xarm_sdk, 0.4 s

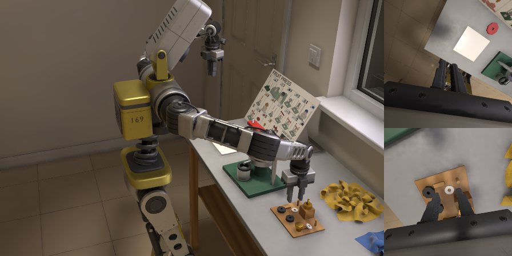R 458 -325 63, 0 1 -100, 100 -5 0, 34. L 370 335 322, 0 0 -100, 33 -94 0, 12. Base. Camera -305 -1435 1074, 27 83 -48, 95 -31 -1
right.set_servo_cartesian([458.1, -325.3, 63.0, -179.8, -0.8, 86.9])
right.set_gripper_position(262)
left.set_servo_cartesian([369.9, 335.0, 321.9, -180.0, 0.1, 19.4])
left.set_gripper_position(96)
base.move(0.0, 0.0, 0.0)

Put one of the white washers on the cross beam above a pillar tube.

right.set_servo_cartesian([458.4, -331.9, 47.1, -180.0, -0.5, 86.5])
left.set_servo_cartesian([369.6, 334.8, 322.4, -180.0, 0.1, 19.4])
